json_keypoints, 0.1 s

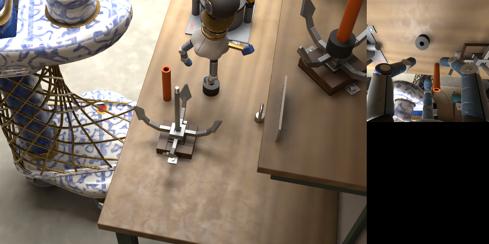R 393 -324 129, -10 18 -98, -78 -62 -3, 57, tips 0 -37 147, 32 18 146, -32 18 147. Base. Camera 223 -1198 1127, 8 58 -81, 99 -13 0
{"arm": {"points": [404.7, -345.1, 246.9, 422.8, -300.1, 130.6, 362.5, -348.1, 128.2], "thumb": [0.0, -36.6, 146.5], "index": [31.8, 18.3, 146.4], "middle": [-31.6, 18.1, 146.6]}, "base": [0.0, 0.0, 0.000]}

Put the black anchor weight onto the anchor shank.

{"arm": {"points": [444.6, -339.7, 206.0, 444.8, -282.9, 93.5, 391.5, -338.6, 91.7], "index": [31.5, 18.7, 146.4], "middle": [-31.3, 18.6, 146.6]}, "base": [0.1, 0.2, 0.000]}
